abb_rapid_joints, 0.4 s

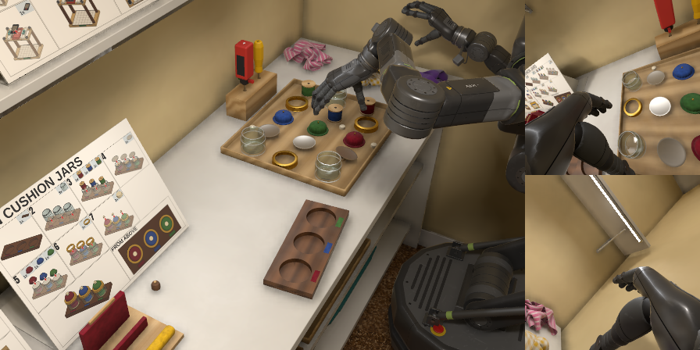R joints -19 10 16 141 3 -18 2, 411 -321 182, 89 -22 -41, 44 9 90, 96, tips 15 -12 123, 21 106 124, 4 106 125, -13 107 122, -28 104 102. L joints 112 56 -100 126 -116 90 -86, 446 234 197, 0 -1 -100, -91 -41 0, 96, tips 15 12 123, 21 -106 124, 4 -106 125, -13 -107 122, -28 -104 102. Torso joints 263. Base. Camera 43 1491 1025, 34 -70 -63, -90 -44 0
T_ROB_R: MoveAbsJ [-19.4,9.8,16.3,141.3,3.1,-18.1,2.3], vmax, fine, tool0;
T_ROB_R: g_MoveTo 96.0;
T_ROB_R: Set_thumb [14.9,-12.1,123.0];
T_ROB_R: Set_index [21.1,105.7,124.2];
T_ROB_R: Set_middle [4.0,106.4,125.3];
T_ROB_R: Set_ring [-12.5,106.7,121.6];
T_ROB_R: Set_little [-28.2,104.4,102.2];
T_ROB_L: MoveAbsJ [111.8,55.6,-100.1,126.3,-115.8,90.3,-85.7], vmax, fine, tool0;
T_ROB_L: g_MoveTo 96.0;
T_ROB_L: Set_thumb [15.1,12.0,123.1];
T_ROB_L: Set_index [21.1,-105.7,124.2];
T_ROB_L: Set_middle [4.0,-106.2,125.3];
T_ROB_L: Set_ring [-12.5,-106.9,121.6];
T_ROB_L: Set_little [-28.1,-104.4,102.2];
Set_torso [262.6];
Set_base [0.0,0.0,0.0];

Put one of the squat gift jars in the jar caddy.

T_ROB_R: MoveAbsJ [-19.4,9.7,16.3,141.3,3.1,-18.1,2.2], vmax, fine, tool0;
T_ROB_R: Set_thumb [14.9,-12.0,123.1];
T_ROB_R: Set_index [21.1,105.6,124.3];
T_ROB_R: Set_ring [-12.6,106.7,121.6];
T_ROB_L: MoveAbsJ [102.7,62.5,-105.4,126.7,-128.5,81.7,-86.5], vmax, fine, tool0;
